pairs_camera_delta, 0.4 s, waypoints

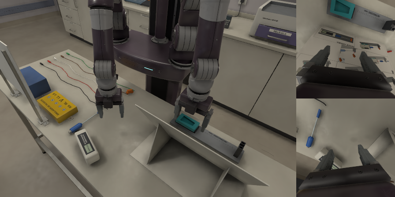R -153 65 757, -3 74 67, 100 -1 6, 75. L 152 82 653, -3 75 66, 83 38 -40, 94. Base. Camera 683, 3 -75 -66

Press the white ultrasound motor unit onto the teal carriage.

R: position x=-28 y=+26 z=-15 rotation rx=-1.4 ry=+32.9 rz=+29.3 grip=+3 | L: position x=+0 y=+0 z=+0 | base forward=+0 left=+0 turn_left=+0.0
